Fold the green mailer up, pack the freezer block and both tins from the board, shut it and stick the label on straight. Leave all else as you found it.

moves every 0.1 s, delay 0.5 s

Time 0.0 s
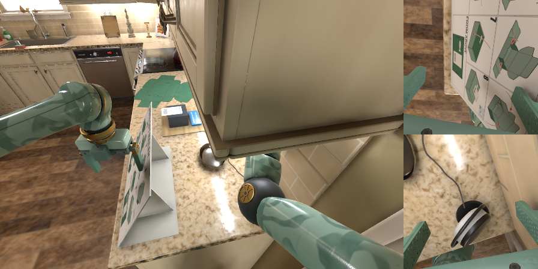C541 R553609352500600499600500504110e527582291 L438600326500600501600500504110e382555281 E497542

hold
E508501
E527502
E555505
E586507
E614509
E637511
E650513
E655513
E651513
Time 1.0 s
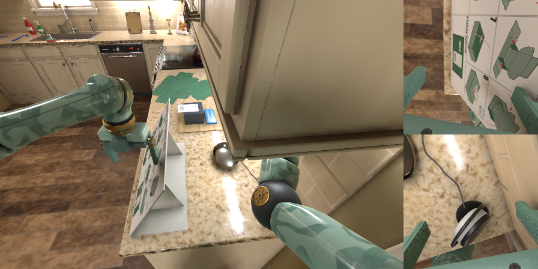C542 R576609339500600499599500484110e539581283 L459599335500600501599500484110e395555303 E509543

E640512
E619510
E591507
E558505
hold
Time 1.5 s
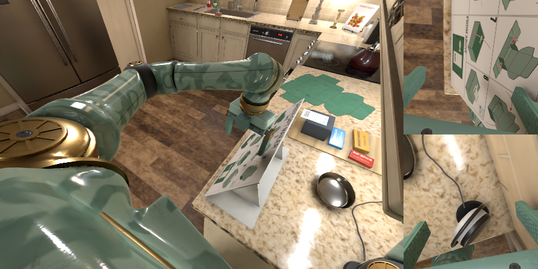C546 R632608248499600500557500418110e566580237 L548598331500600501557500418110e480553354 E555546

hold
hold
hold
hold
hold
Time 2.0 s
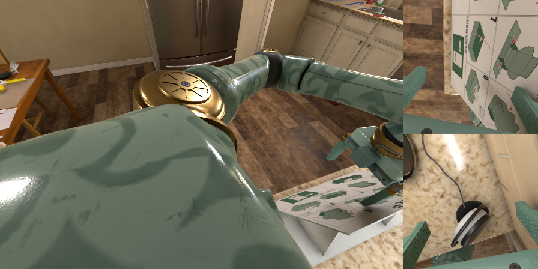C548 R626607184499600500512500401110e562579204 L589597296501600500513500401110e540552348 E582549

R499502501500500500477
R498515507
R496529514500500500460 L499499500
R494535517500500500476
R493536518500500500474
R494536517
R495533516501500499500
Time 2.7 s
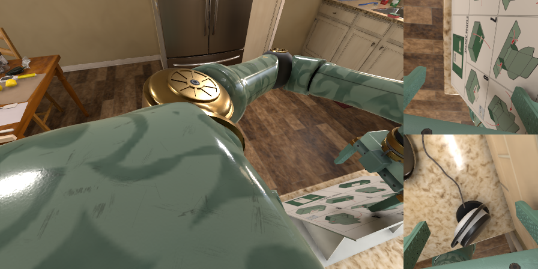C549 R625608183500600500511500401091e561582202 L590597295501600500512500401110e542552347 E583549

R497520511
hold
hold
hold
hold
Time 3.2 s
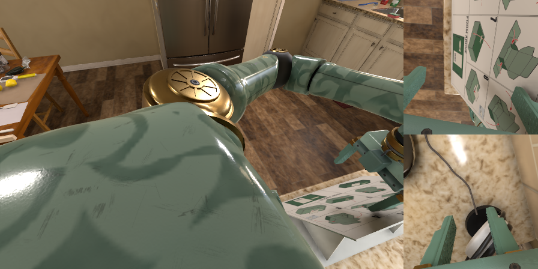C549 R622627193499600499511499401040e553594194 L590597295501600500512500401110e541552348 E583549

hold
Re501502494
Re502504486
Re502504485
R499500499
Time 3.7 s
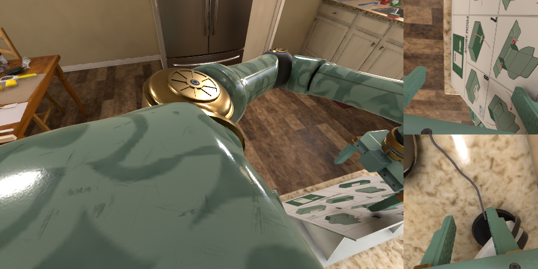C549 R622631195500600500511500401040e552595195 L590597295501600500512500401110e541552348 E583549

hold
hold
hold
hold
B500502500
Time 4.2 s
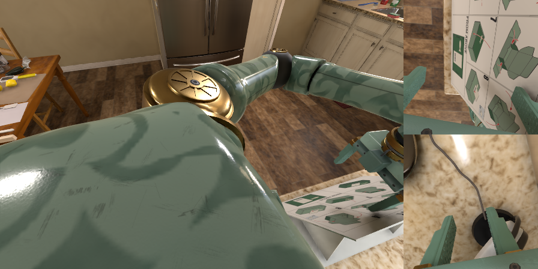C549 R622631195500600500511500401040e553596190 L590597295501600500512500401110e541552348 E583549

B498510500
B496520500
B495529500
B493535500
B493536500
B494534499
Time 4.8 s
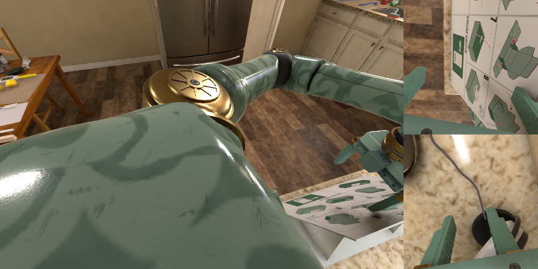C548 R621631195500600500511500401040e552596192 L590597295501600501512501401110e541552349 E583549

B495527499
B497518500
hold
B498503498
B495506494
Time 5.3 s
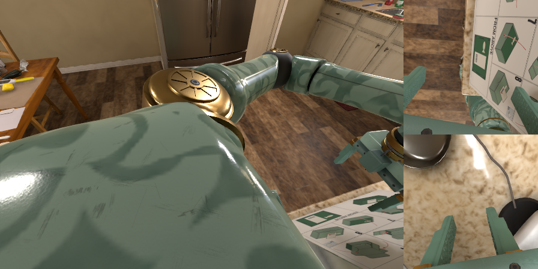C549 R622631194500600500511500401040e552596191 L590597295501600500512500401110e541552349 E583549

B493509491
B491513488
L499500501 B488517484
B485520480
B483523477
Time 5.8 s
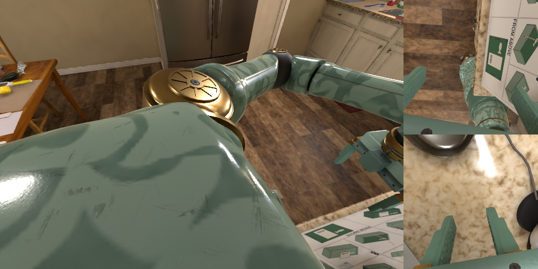C548 R621631195500600500511500401040e551596191 L590597295500600500512500401110e541552349 E583549

B481526474
B479529472
B478531470
B477533467
B475535466
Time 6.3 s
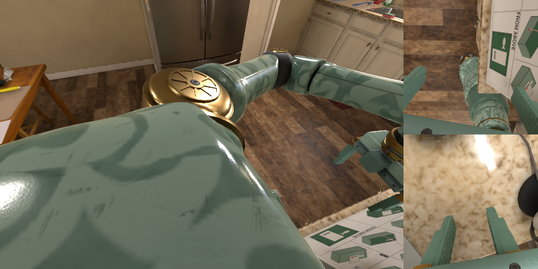C549 R621631195500600500511500401040e551596191 L590597295501600500512500401110e541552348 E583549

B474537464
B474538464
B473538463
B473538463
B473539463
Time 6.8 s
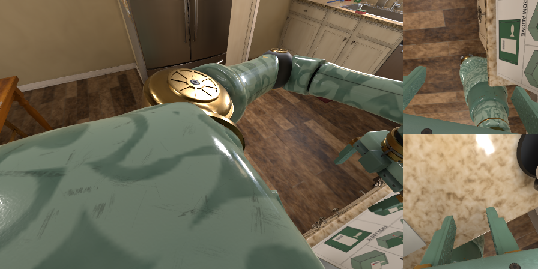C549 R621631195500600500511500401040e550596191 L590597295501600500512500401110e541552349 E583549

B473538463
B474537464
B475536466
B476534467
B478532469
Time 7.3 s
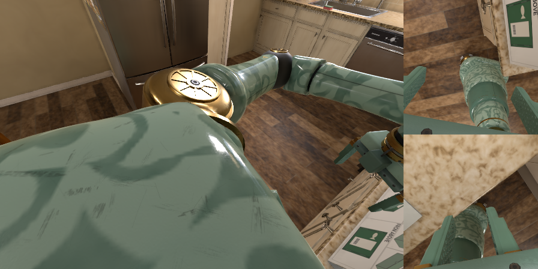C549 R621631195500600500511500401040e550596191 L590597295501600501512500401110e541552349 E583549

B479529472
B481526474
B483524477
B485521480
B487517483
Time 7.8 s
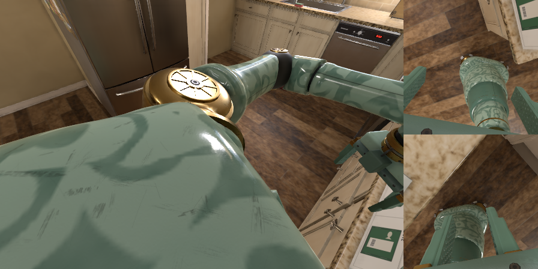C549 R622631195500600500511500401040e551596191 L590597295501600500512500401110e542552348 E583549

B490514486
B493510490
B495506494
hold
B500503498
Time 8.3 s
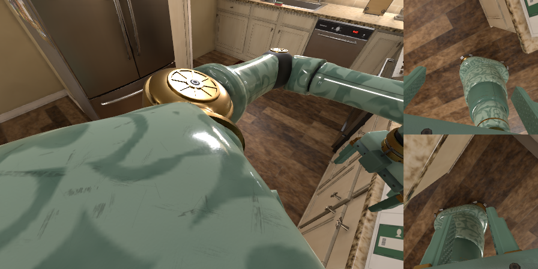C549 R622631194500600500511500401040e552596190 L590597295501600500512500401110e542552348 E583549

B499506495
B498510491
B498514487
B498518483
B498522480
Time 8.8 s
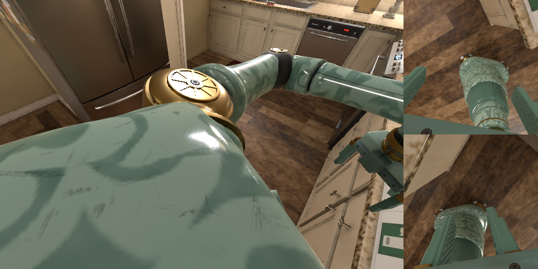C549 R622631195500600500511500401040e553596190 L590597295501600500512500401110e542552348 E583549

B497527476
B496530474
B496534470
B496536467
B495539464
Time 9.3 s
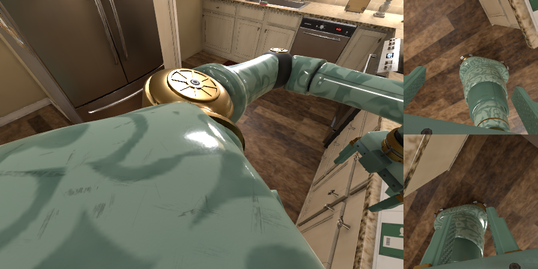C549 R622631195500600500511500401040e553596191 L590597295501600501512500401110e542552348 E583549

B495542463
B495545460
B495547458
B495549457
B494550455
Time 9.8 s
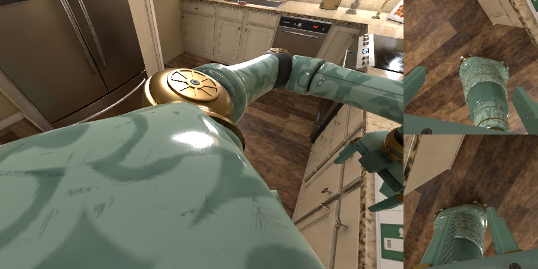C549 R622631195500600500511500401040e552596191 L590597295501600500512500401110e543552349 E583549

B494550455
B495550455
B495552454
B494551455
B494550456
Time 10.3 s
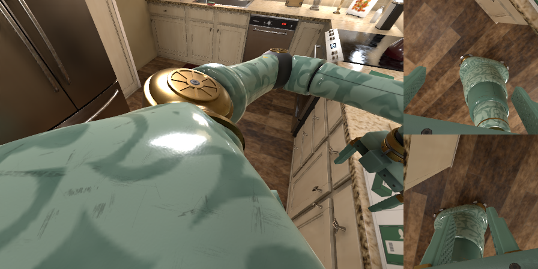C549 R621631195500600500511500401040e553596190 L590597295501600500512500401110e541552347 E583549

B495548457
B495548457
B495547458
B495543461
B495542463
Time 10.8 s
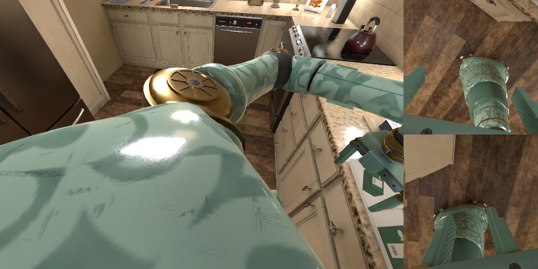C549 R622631194500600500511500401040e551596191 L590597295501600500512500401110e543552349 E583549

B495538466
B496536468
B496533471
B496529474
B497525477
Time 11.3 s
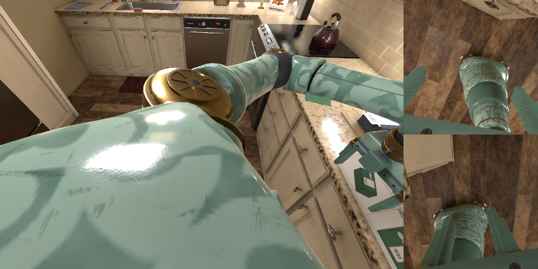C549 R622631194500600500511500401040e552596191 L590597295501600500512500401110e543552348 E583549

B498521481
B498517485
B498513489
B499509492
hold
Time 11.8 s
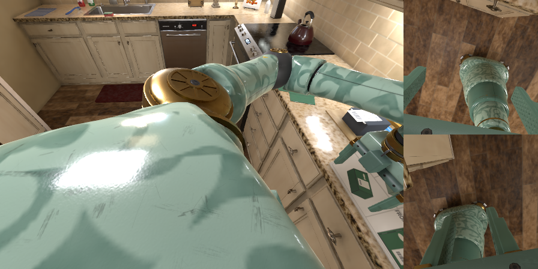C549 R622631194500600500511500401040e552596190 L590597295501600500512500401110e542552348 E583549

B500502499
B500503500
B500506500
B500510500
B500513500
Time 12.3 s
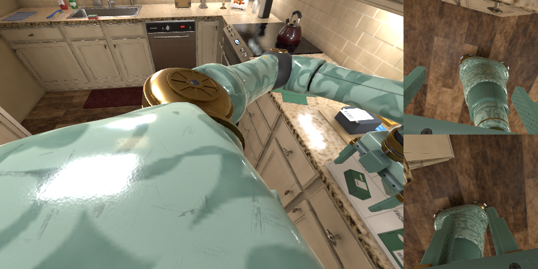C549 R622631194500600500511500401040e553596190 L590597295501600500512500401110e542552347 E583549

B500516500
B500520500
B500523500
B500526500
B500529500
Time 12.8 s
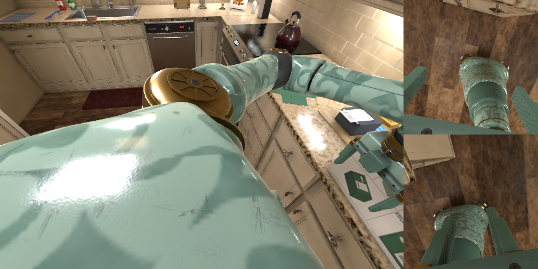C549 R622631195500600500511500401040e553596190 L590597295501600500512500401110e542552347 E583549

B500531500
B500534500
B500537500
B500539500
B500542500
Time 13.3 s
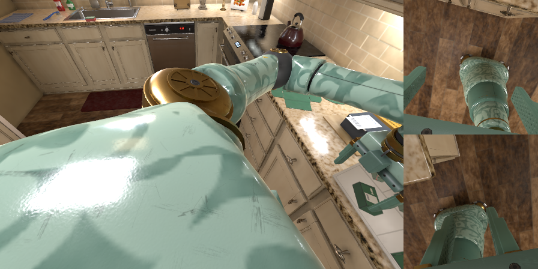C549 R622631195500600500511500401040e552596192 L590597295501600500512500401110e541552349 E583549

B500543500
B500545499
B500548499
B500550500
B500551500
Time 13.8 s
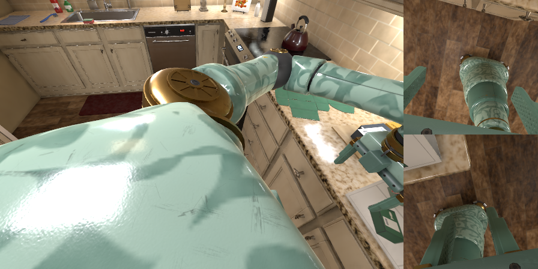C549 R622631195500600500511500401040e552596193 L590597295501600500512500401110e541552350 E583549

B500552500
B500553500
B500555500
B500556500
B500556500
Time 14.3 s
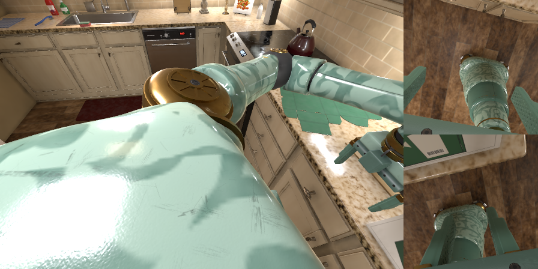C549 R622631195500600500511500401040e552596193 L590597295501600500512500401110e541552350 E583549

B500557500
B500556500
B500556499
B500557499
B500556500
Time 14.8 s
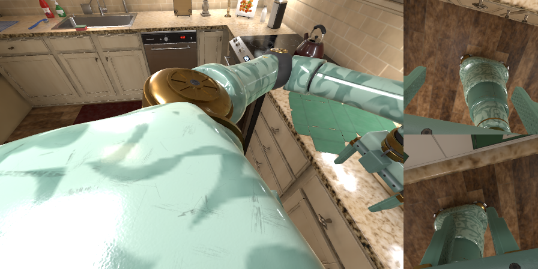C549 R622631195500600500511500401040e552596193 L590597295501600500512500401110e541552351 E583549

B500556500
B500555500
B500554500
B500553500
B500551500
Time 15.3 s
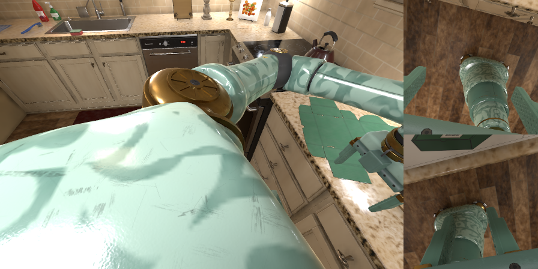C549 R622631195500600500511500401040e552596193 L590597295501600500512500401110e541552351 E583549

B500550500
B500549499
B500546499
B500546500
B500543500
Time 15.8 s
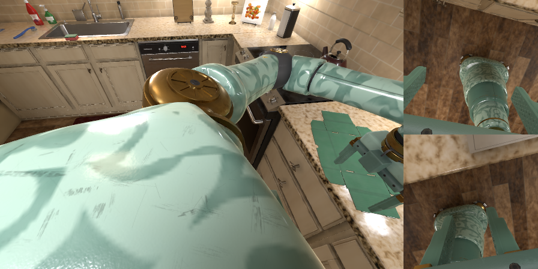C549 R622631194500600500511500401040e552596192 L590597295501600500512500401110e541552350 E583549

B500540500
B500538500
B500535500
B500533500
B500530500
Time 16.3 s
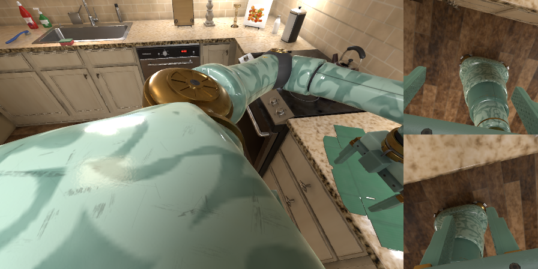C549 R622631194500600500511500401040e553596190 L590597295501600500512500401110e542552347 E583549

B500527500
B500524500
B500521500
B500518500
B500515500
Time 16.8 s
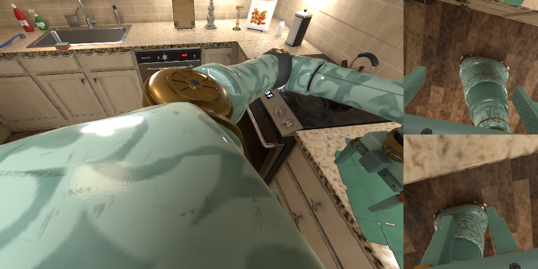C549 R622631194500600500511500401040e553596191 L590597295501600500512500401110e541552349 E583549

B500512500
B500508500
B500505500
hold
hold
